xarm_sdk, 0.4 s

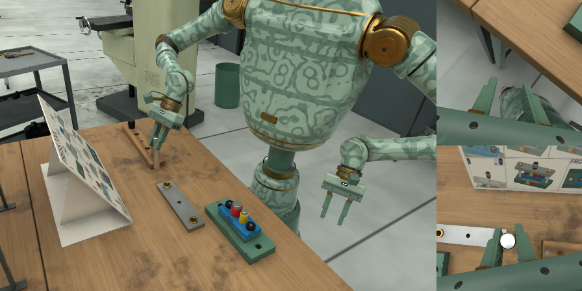R 392 -251 159, 49 -1 -87, 0 -100 1, 19. L 171 279 65, 46 9 -88, 17 -99 -1, 39. Base. Camera 935 440 699, -67 -53 -52, -66 75 8
right.set_servo_cartesian([391.9, -251.2, 159.2, 179.3, -29.1, 0.5])
right.set_gripper_position(150)
left.set_servo_cartesian([170.9, 279.2, 65.1, -179.5, -27.9, 9.4])
left.set_gripper_position(299)
base.move(0.0, 0.0, 0.0)

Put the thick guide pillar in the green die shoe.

right.set_servo_cartesian([386.1, -133.3, 153.1, 179.2, -29.1, 1.0])
right.set_gripper_position(81)
left.set_servo_cartesian([170.8, 279.4, 65.0, -179.5, -27.9, 9.5])
base.move(0.1, 0.0, 0.0)
